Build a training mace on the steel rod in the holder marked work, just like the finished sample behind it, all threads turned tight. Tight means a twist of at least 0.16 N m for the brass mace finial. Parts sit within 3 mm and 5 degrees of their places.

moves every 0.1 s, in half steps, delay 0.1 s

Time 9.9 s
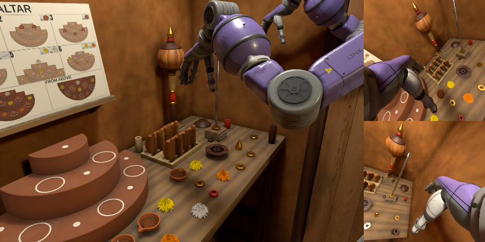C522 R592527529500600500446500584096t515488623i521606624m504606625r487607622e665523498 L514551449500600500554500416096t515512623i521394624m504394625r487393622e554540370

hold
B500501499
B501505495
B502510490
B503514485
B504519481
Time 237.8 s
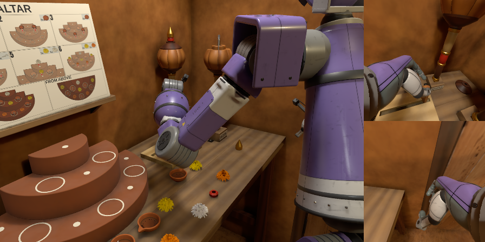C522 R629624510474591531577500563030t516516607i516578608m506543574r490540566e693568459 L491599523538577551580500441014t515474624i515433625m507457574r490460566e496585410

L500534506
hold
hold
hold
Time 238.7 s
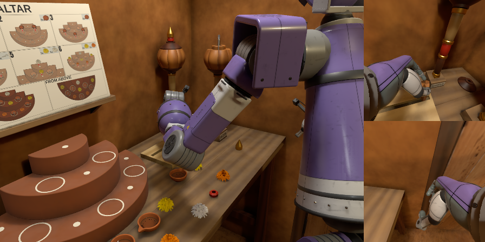C522 R629624510474591531577500563030t516516607i516578608m506543574r490540566e693568459 L492609525538577552581500441010t515471624i515435625m507457574r490460566e500588412

L504520507
hold
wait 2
Lt500496500i500505500
hold
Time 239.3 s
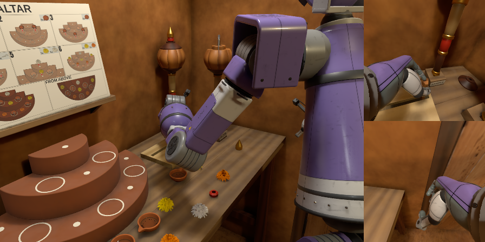C522 R629624510474591531577500564030t516516607i516578608m506543574r490540566e693568459 L493613527538577552581500441012t515473624i515434625m507457574r490460566e502589413

Lt500496500i500505500
Lt500496500i500505500
Lt500496500i500505500
Lt500496500
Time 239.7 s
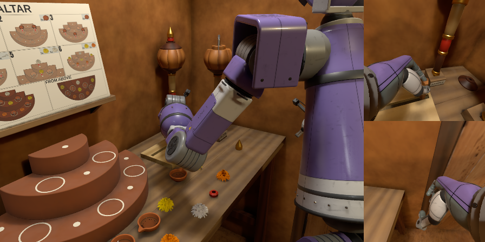C522 R629624510474591531577500564030t516516607i516578608m506543574r490540566e693568459 L493613526538577552581500441005t515468624i515440626m507457574r490460566e502589413

Lt501497499i501504499
Lt501491497i502510496m500500498r500499498
Lt502485495i503516494m500500497r500500497
Lt502484495i503516494m500500497r500500497
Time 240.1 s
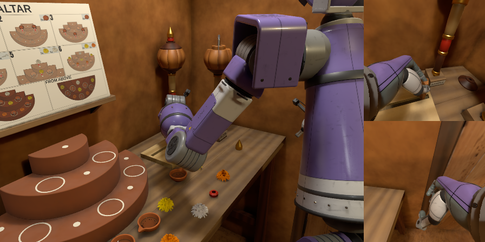C522 R629624510474591531577500564030t516516607i516578608m506543574r490540566e693568459 L493613526538577552581500441002t515467624i516442625m507457573r490460565e502589413

Lt501483494m500500497r500500497
Li502516494m500500497r500500497
Lm500500497r500500497
Lt502485495m500500497r500500497
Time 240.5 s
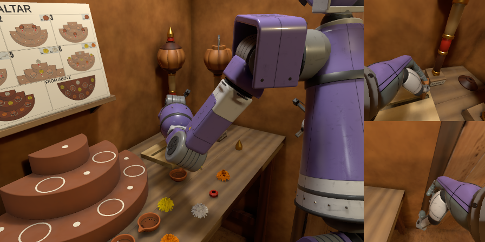C522 R629624510474591531577500564030t516516607i516578608m506543574r490540566e693568459 L493613526538577552581500441001t515466624i517442626m507457569r490460561e502590413

hold
L500490500m500500497r500499498
L500472500
L499450499
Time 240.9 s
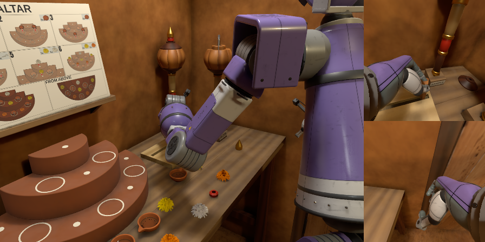C522 R629624510474591531577500564030t516516607i516578608m506543574r490540566e693568459 L493612526538577552581500441001t515466624i516442626m507457566r490459558e502589413

L499430499m500499498r500499499
L499418499
L500414497e471474517
L501408490m500499499r499499499e467470515
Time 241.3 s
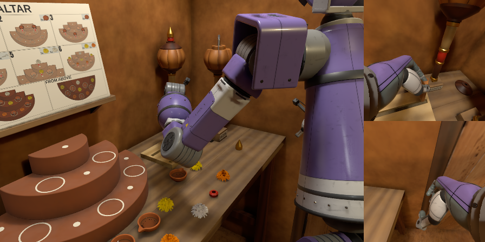C522 R629624510474591531577500564030t516516607i516578608m506543574r490540566e693568459 L493599526538577552581500441002t515466624i516442626m507456564r490458557e499587415

L502406480e466468510
L502406466
L504410449500502500500
L504412438499504499500
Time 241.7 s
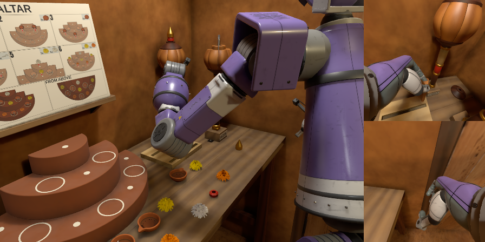C522 R629624510474591531577500564030t516516607i516578608m506543574r490540566e693568459 L493579522538576552581500441002t515466624i516442626m507455563r489457556e492580416

L505408436
L504402443499504499500
L506398456
L505392472500504497500
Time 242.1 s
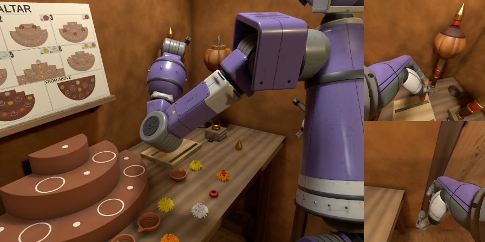C522 R629624510474591531577500564030t516516607i516578608m506543574r490540566e693568459 L494560509539576551580500440002t515466624i516442626m507455563r489457556e485574414

L504388490
L506390511498502496500
L511392532500502494500
L520400549500500494500
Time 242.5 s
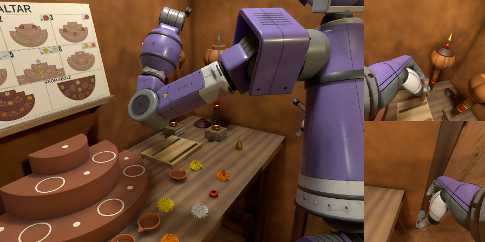C522 R629624510474591531577500563030t516516607i516578608m506543574r490540566e693568459 L495537507541576550579498438002t515466624i516442626m507455563r489457556e477559422

L529410563e501420586
L536420570501500496500e517432590
L542428578e534444598
L548432583501500496500e549450600
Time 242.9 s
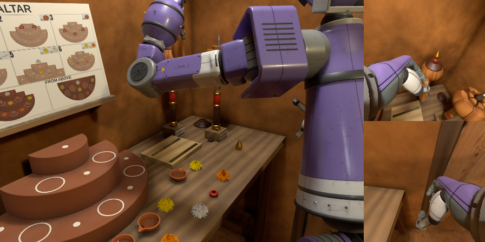C522 R629624510474591531577500563030t516516607i516578608m506543574r490540566e693568459 L501518519544575549579495439002t515466624i516442626m507455563r489457556e477541439

L554440586
L555444587503498497500
L554454586
L545468581503498497500
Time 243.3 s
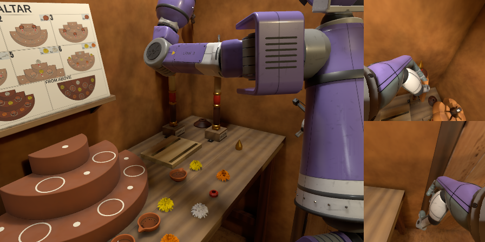C522 R629624510474591531577500563030t516516607i516578608m506543574r490540566e693568458 L511505536545574549579492439002t515466624i516442626m507455563r489457556e488530459

L535490571
L520520563501498496500
L505552554501498496500
L492576544501498496500
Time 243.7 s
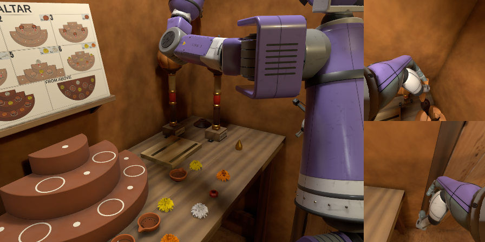C522 R629624510474591531577500563030t516516607i516578608m506543574r490540566e693568458 L519503551546573550579491440002t515466624i516442626m507455563r489457556e498525468

L483586536
L488578519500498497500e487550482
L501564501e487540482
L515548490e490534485
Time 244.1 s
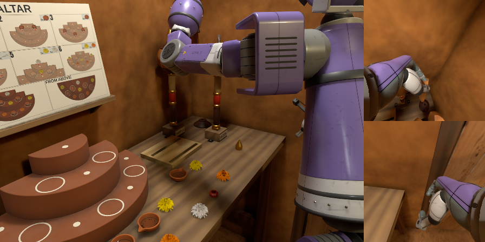C522 R629624510474591531577500564030t516516607i516578608m506543574r490540566e693568459 L516521558548572550580488441002t515466624i516442626m507455563r489457556e497537466

L525530482
L524516484
L514504491
hold
